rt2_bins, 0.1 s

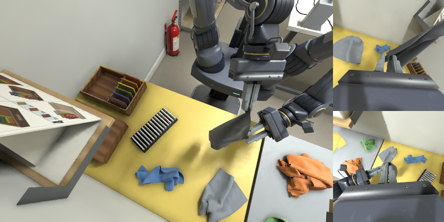R 481 32 415, 58 27 -77, 42 -91 0, 2. L 490 109 240, 73 -61 -30, -39 -74 55, 20. Base. Camera 740 -70 801, -36 -21 -91, -43 90 -4

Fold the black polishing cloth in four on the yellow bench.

0 128 128 128 128 128 128 255 128 128 128 128 128 128 255 128 128 128
